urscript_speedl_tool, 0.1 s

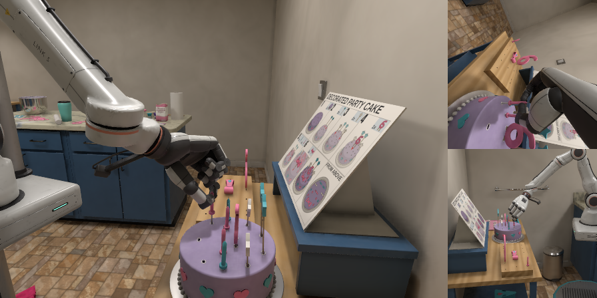R -13 283 543, 59 80 -6, 23 -9 97, 0, tips 24 53 155, 26 79 157, 9 62 100, -14 57 89, -30 56 80. Camera 1306, 1 28 96, 100 -2 0

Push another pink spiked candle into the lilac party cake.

speedl(in_tool([0.014, -0.006, 0.020, 0.00, 0.00, 0.00]), a=5)
rq_move(255)
set_thumb([0.000, 0.000, 0.000])
set_index([0.000, 0.000, 0.000])
set_middle([0.000, 0.000, 0.000])
set_ring([0.000, 0.000, 0.000])
set_little([0.000, 0.000, 0.000])
